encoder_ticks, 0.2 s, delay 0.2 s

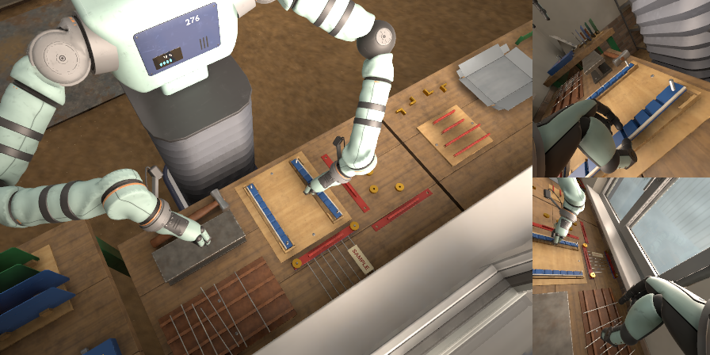R joints 45 65 -38 126 82 -79 52, 446 -179 250, 0 0 -100, 82 57 0, 29, tips 12 11 105, 12 68 106, 5 37 62. L joints 58 53 -85 81 129 -53 -53, 420 196 18, -16 9 -98, -2 100 9, 10, tips 14 -23 91, 15 -53 92, 5 -38 53. Torso joints 271. Base. Camera 709 -155 1001, -37 22 -90, 52 85 0
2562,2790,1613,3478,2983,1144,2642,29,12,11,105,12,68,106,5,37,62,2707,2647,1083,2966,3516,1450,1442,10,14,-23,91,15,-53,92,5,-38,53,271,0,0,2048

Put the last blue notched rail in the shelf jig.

2562,2790,1613,3477,2983,1144,2642,29,12,11,105,12,67,106,5,37,61,2700,2641,1085,2957,3515,1451,1435,0,14,-30,88,17,-44,87,5,-37,54,271,0,0,2048
